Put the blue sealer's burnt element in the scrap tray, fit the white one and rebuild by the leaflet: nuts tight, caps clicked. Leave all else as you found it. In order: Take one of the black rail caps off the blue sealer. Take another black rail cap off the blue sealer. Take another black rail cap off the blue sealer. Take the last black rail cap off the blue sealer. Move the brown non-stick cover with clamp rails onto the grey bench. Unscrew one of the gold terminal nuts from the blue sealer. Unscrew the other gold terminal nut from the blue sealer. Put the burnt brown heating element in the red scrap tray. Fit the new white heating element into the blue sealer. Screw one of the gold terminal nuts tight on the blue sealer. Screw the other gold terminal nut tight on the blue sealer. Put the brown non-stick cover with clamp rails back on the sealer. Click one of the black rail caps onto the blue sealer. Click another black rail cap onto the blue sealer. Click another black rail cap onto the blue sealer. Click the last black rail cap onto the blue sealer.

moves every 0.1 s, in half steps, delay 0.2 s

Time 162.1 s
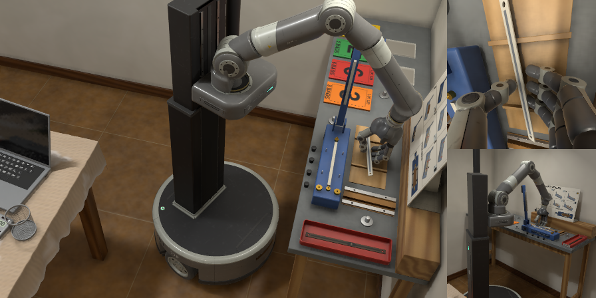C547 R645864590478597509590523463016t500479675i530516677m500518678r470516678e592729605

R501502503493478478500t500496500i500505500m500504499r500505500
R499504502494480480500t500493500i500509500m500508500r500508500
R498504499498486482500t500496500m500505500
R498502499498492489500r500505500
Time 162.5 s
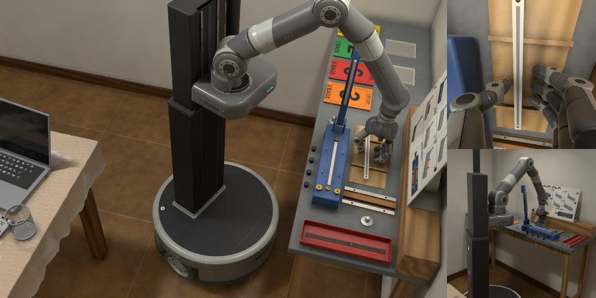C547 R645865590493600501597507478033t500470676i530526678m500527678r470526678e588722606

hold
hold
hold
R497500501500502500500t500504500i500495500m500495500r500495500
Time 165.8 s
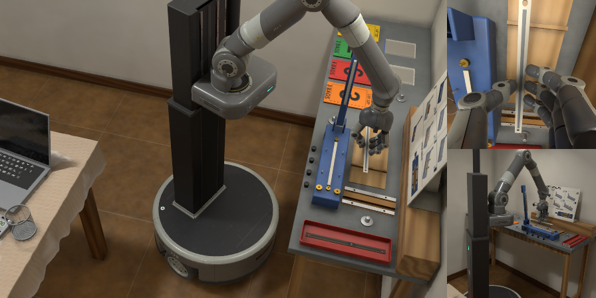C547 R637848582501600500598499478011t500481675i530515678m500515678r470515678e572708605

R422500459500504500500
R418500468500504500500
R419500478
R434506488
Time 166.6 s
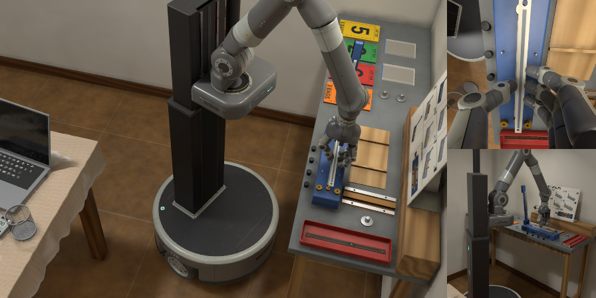C547 R607848568500600500597500475011t500481675i530515678m500515678r470515678e557700599

hold
R503502499501502503500
R504504501502502504500
R503508499
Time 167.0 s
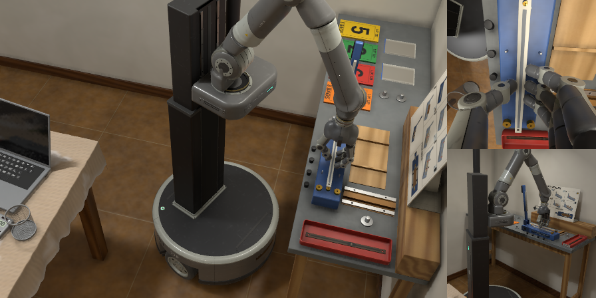C547 R606848568499600500597501474011t500481675i530515678m500515678r470515678e556700599

R500510500
R500508500
R500508500
R500510500
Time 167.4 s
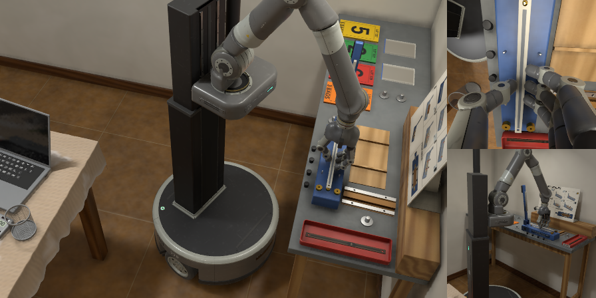C547 R607850568498600501596503474011t500481675i530515678m500515678r470515678e559701598

R500510500
R500506500
hold
hold
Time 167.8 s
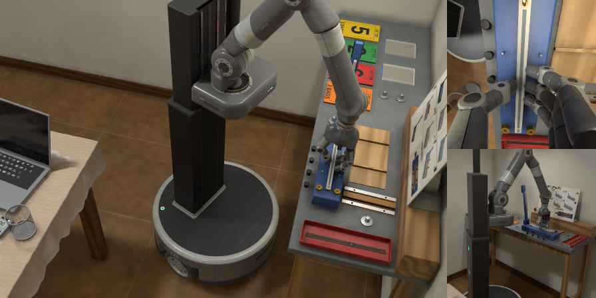C547 R607852568498600501596503474011t500481675i530515678m500515678r470515678e560702598

Rt500509497i500495498m500495499r500495499
R500500500500498500500t500503499i500498500m500498500r500498500
Rt500499500i500501500m500501500r500501500
R500500500500502500500t500498500i500502500m500502500r500502500
Rt500497499i500503499m500503499r500503499
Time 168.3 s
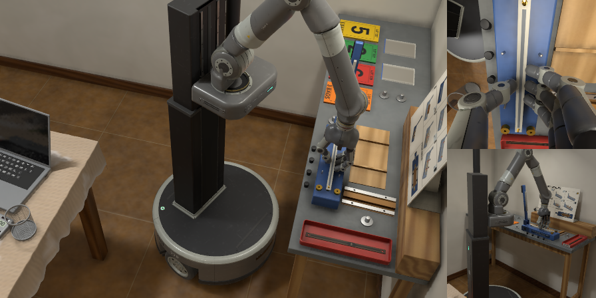C547 R607852568498600501597502474011t500480676i530515678m500515678r470515678e560702598

Rt500496500i500504500m500504500r500504500
Rt500496500i500506500m500506500r500506500
Ri500505500
R500496500
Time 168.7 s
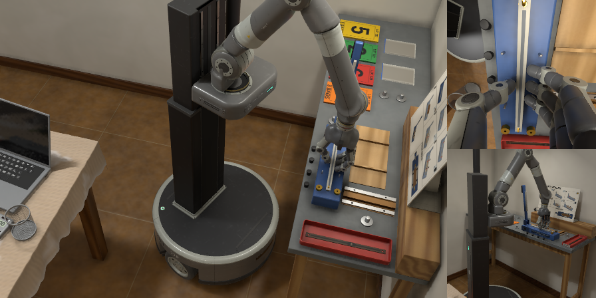C547 R607852568498600501596502474018t500477675i530518678m500518678r470518678e560702598

R500484500i500502500
R498472499500502500500m500501500
R497462498497518501500
R494458491494536501500
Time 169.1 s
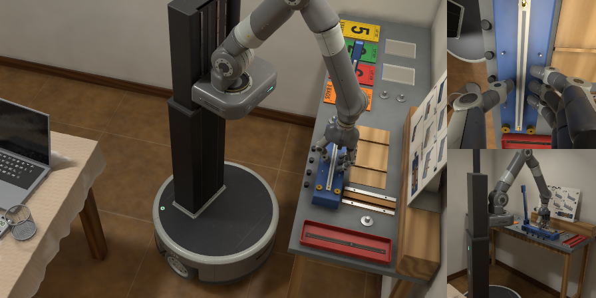C547 R607851568498600501596502474025t500474676i530523678m500523678r470523678e559702598

R488466478493550503500
R481480466495554504500
R480494465496542502500
R484502470497528501500
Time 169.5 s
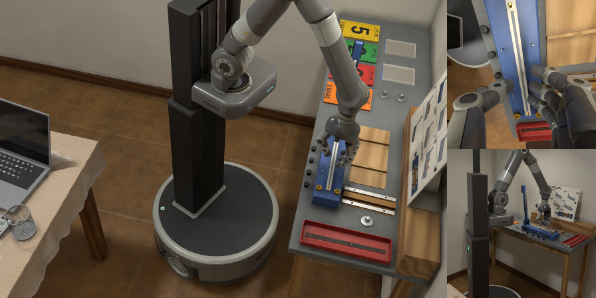C547 R605843565497600499587502451025t500474676i530523678m500523678r470523678e555698603

R491502485
hold
R500500500499500502500
R500500500
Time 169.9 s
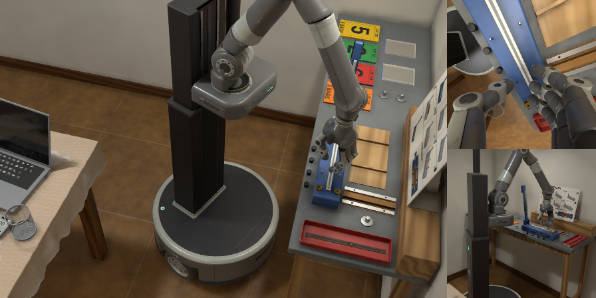C547 R602842559496600498573502432025t500474676i530523678m500523678r470523678e555699603

hold
Ri500501500r500501500
Rt500490504i500514504m500510503r500514504
R500500500t500469507i500547505m500531506r500547505
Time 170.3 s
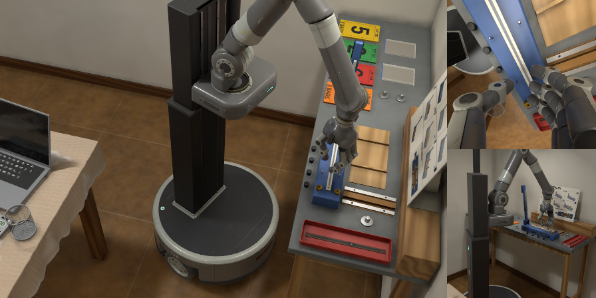C547 R602842559495600497573502432025t500474676i530523678m500523678r470523678e555699603

Rt500448504i500575493m500552503r500576493
Rt500445497i500579477m500554497r500580477
Rt500460494i500555475m500537494r500555475
Rt500477494i500524486
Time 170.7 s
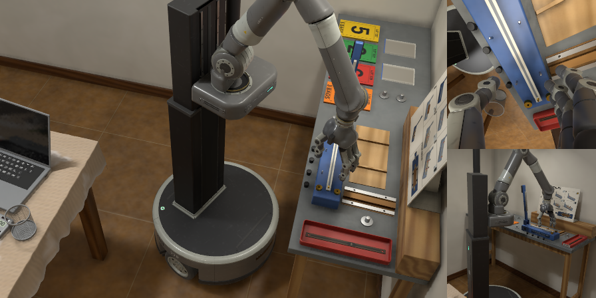C547 R602842559495600497573502432102t500438683i530583680m500564684r470583680e555699603

Rt500489496i500511492r500510492
Rt500496498m500502499
Rt500503499m500497499
R496498495t500511499m500488499
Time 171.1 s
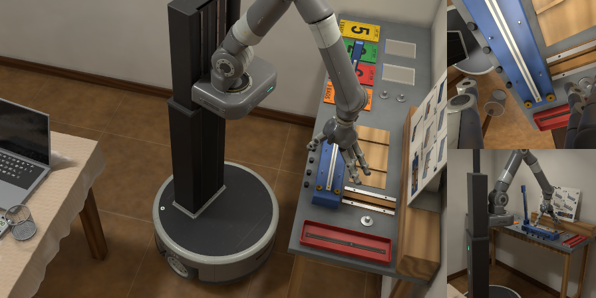C547 R602842559495600497573502432152t500408677i530623658m500590679r470623658e555699603

R495496490500502500500
R493496486500508500500t500510499m500489499
R491498485500514500500t500508500m500488500
R488500482499518502500t500508500m500487500
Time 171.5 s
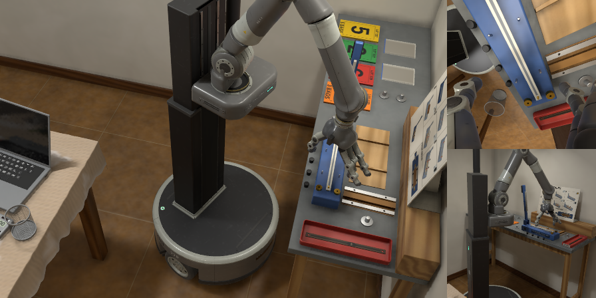C547 R601842557495600497573502431136t500418676i530624658m500578678r470623658e555699602

R487500480496522502500t500507499m500487500
R488500478496528502500t500507499m500488500
R490500479498532503500t500507499m500487500
R488500478498534503500t500508500m500487500
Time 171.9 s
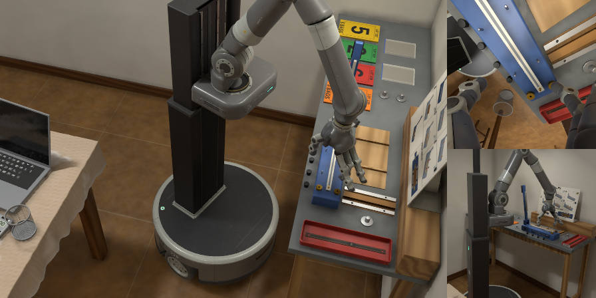C547 R598842553494600497561501421112t500427676i530624658m500563678r470623658e555699602

R488500478498536503500t500509500m500488497
R488500478498536503500t500510500m500488491
R489500481498536503500t500510500m500487485
R489502481498536503500t500510500m500488486
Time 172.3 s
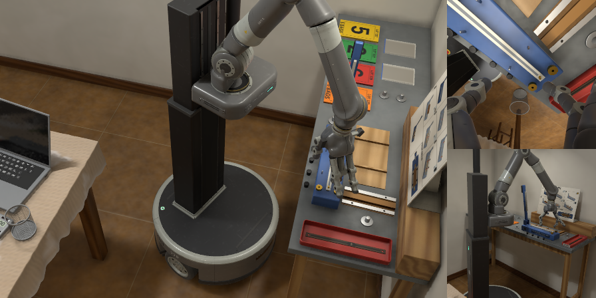C547 R596841548490600498537501407087t500436676i530624658m500546676r470623658e558700601

R488502478498536503500t500510500m500489491
R490506479498536503500t500510497m500490497
R490510479499534504500t500512490m500494499
R490512482499534504500t500512486m500495500
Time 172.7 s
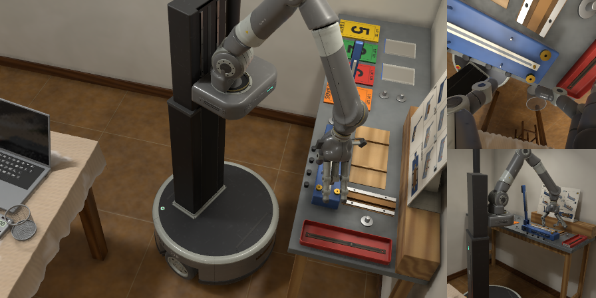C547 R593842544487599499510500400060t500447676i530624658m500531660r470623658e561702600

R490516482499532504500t500513486
R493518486499528504500t500511491
R493520488501524503500t500508495
R495520492499518502500t500506499
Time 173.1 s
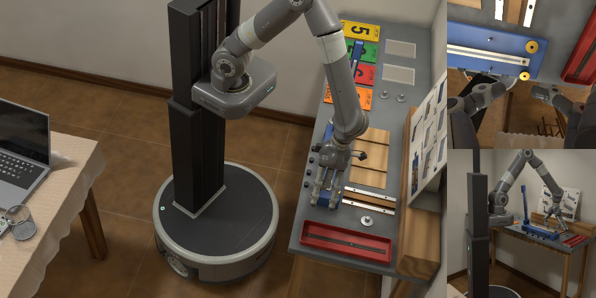C547 R591845540484599503484500401037t500464661i530624658m500525660r470623658e565706597

R498520496499514502500t500505500
R500518500
R498516499
hold
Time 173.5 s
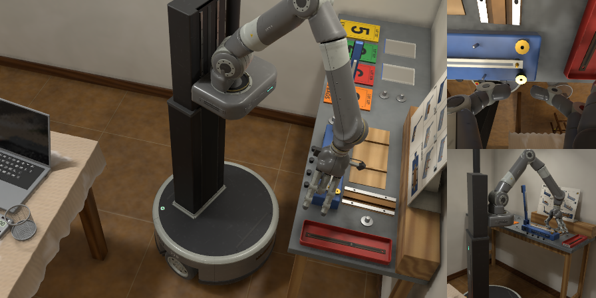C547 R590849539483598505471500404029t500472658i530624658m500524660r470623658e569709595

R500502500
hold
hold
R499512502
R501522503
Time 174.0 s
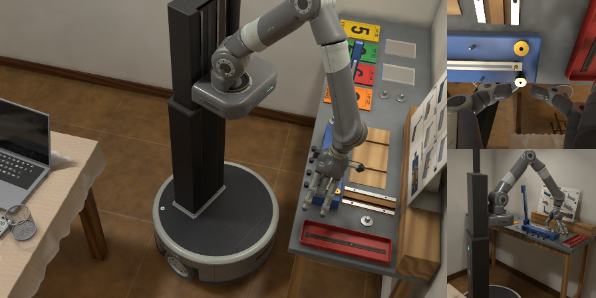C547 R590851538483598505471500404028t500473658i530624658m500524660r470623658e570710594

R502528501
R500526500t500503500m500496500
R498514499m500495500
R498504499t500504500m500495500
